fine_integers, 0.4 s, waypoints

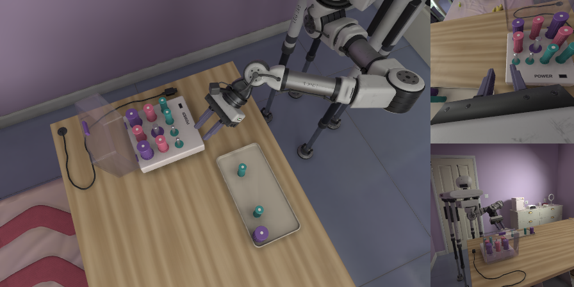R 775 11 133, 78 -11 -61, -15 -99 -1, 33. Base. Camera 1021 330 959, -27 -29 -92, -73 68 0
77529,1099,13314,27631,-2124,13541,3334,0,0,0

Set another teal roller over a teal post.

74921,15470,9758,28744,1544,14041,3334,-2,0,2
